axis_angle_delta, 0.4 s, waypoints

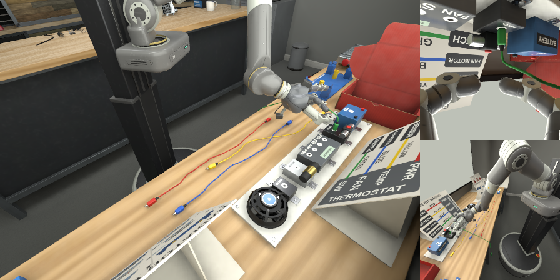R 753 -66 946, 90 8 -42, -8 100 3, 22, tips 0 -24 158, 30 117 163, 0 21 160, -30 124 157. Base. Camera 544 -732 1356, -25 70 -67, 95 29 -5

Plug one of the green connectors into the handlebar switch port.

position: -6.5 -3.2 7.0; rotation: 0.84 -0.50 -0.22 0.7; gripper: 2.2; thumb: 0.0 0.0 0.0; index: 0.0 0.8 -0.7; middle: 0.0 0.0 0.1; ring: 0.0 0.0 0.0
base: 0.0 0.0 0.0
